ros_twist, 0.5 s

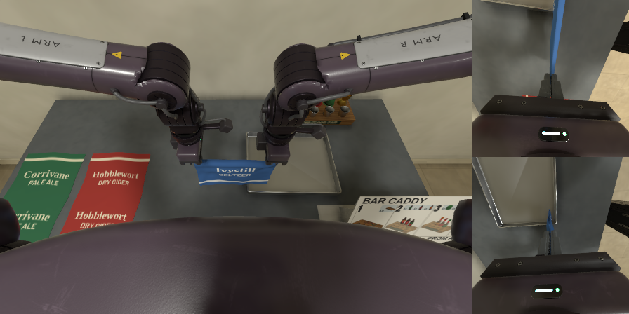R 367 -95 247, -1 0 -100, -100 -1 1, 2. L 368 108 249, -1 0 -100, -100 -1 1, 2. Base. Head 0 62. Camera 121 0 729, 47 0 -88, 0 -100 0

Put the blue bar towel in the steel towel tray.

right_twist: {linear: {x: 0.000, y: -0.002, z: 0.000}, angular: {x: 0.00, y: 0.00, z: 0.00}}
right_gripper: {position: 0.000}
left_twist: {linear: {x: 0.000, y: -0.002, z: 0.000}, angular: {x: 0.00, y: 0.00, z: 0.00}}
left_gripper: {position: 0.000}
cmd_vel: {linear: {x: 0.004, y: -0.268}, angular: {z: 0.004}}
head: {pan: 0.00, tilt: 0.00}
